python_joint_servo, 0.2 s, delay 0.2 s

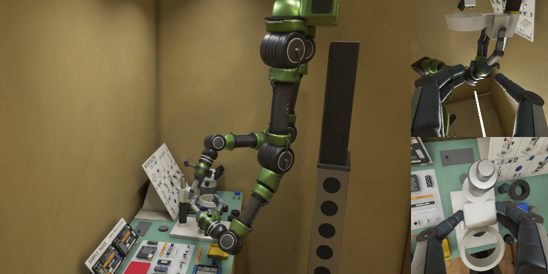R joints -43 1 91 16 -59 115, 446 92 963, 38 -11 -92, 8 -99 15, 51, tips 0 -34 145, 12 34 146, -12 34 146. L joints 52 -6 45 113 -96 137, 345 208 992, 38 -86 34, 90 43 10, 54, tips 0 37 145, 12 -35 146, -12 -35 146. Torso joints 832. Base. Camera -105 1579 1591, 31 -92 -23, -95 -32 3
right.servo_j([-0.750, 0.025, 1.593, 0.285, -1.036, 2.000])
right.gripper.move(0.051)
right.move_thumb(0.000, -0.034, 0.145)
right.move_index(0.012, 0.034, 0.146)
right.move_middle(-0.012, 0.034, 0.146)
left.servo_j([0.907, -0.099, 0.791, 1.968, -1.675, 2.386])
left.gripper.move(0.054)
left.move_thumb(0.000, 0.037, 0.145)
left.move_index(0.012, -0.035, 0.146)
left.move_middle(-0.012, -0.035, 0.146)
torso.move(0.832)
base.move(0.000, 0.000, 0.000)

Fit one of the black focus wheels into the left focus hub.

right.servo_j([-0.750, -0.071, 1.827, 0.259, -1.130, 2.163])
right.gripper.move(0.063)
right.move_thumb(0.000, -0.041, 0.145)
right.move_index(0.012, 0.040, 0.146)
right.move_middle(-0.012, 0.040, 0.146)
left.servo_j([0.975, 0.031, 0.593, 1.764, -1.890, 2.349])
left.gripper.move(0.055)
